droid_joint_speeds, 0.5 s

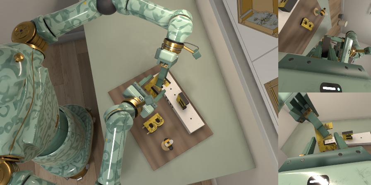R joints 94 20 -66 107 -145 65 32, 586 93 250, 53 73 -43, 71 -66 -24, 61. L joints 117 30 -90 61 -70 106 157, 604 104 256, -25 -72 -65, -28 -59 76, 17. Torso joints 186. Base. Camera 568 -231 1090, -4 33 -94, 100 6 -2

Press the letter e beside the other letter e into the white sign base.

[0.02, 0.14, 0.04, 0.17, 0.05, 0.08, 0.01, 0.38, 0.00, -0.01, -0.01, -0.01, -0.01, 0.00, -0.03, 0.92, 0.000, 0.000, 0.000, 0.000]
